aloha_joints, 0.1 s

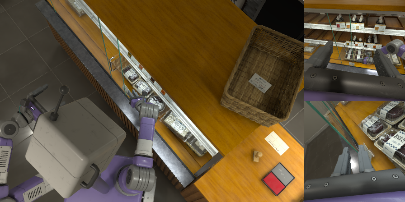R joints -3 87 -16 82 141 56 27, 608 -12 165, 73 57 -38, 46 -82 -35, 21. L joints -17 -51 -14 125 14 45 122, 277 234 785, 82 -50 -29, -56 -81 -20, 94. Torso joints 289. Camera -137 -215 1922, 37 3 -93, 15 -99 3
[-0.295, -0.883, -0.250, 2.178, 0.238, 0.782, 2.128, 1.00, -0.051, 1.521, -0.286, 1.438, 2.465, 0.983, 0.463, 0.22, 0.289]

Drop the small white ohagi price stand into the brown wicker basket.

[-0.292, -0.879, -0.245, 2.168, 0.240, 0.789, 2.132, 1.00, -0.055, 1.509, -0.285, 1.451, 2.466, 0.982, 0.461, 0.22, 0.267]
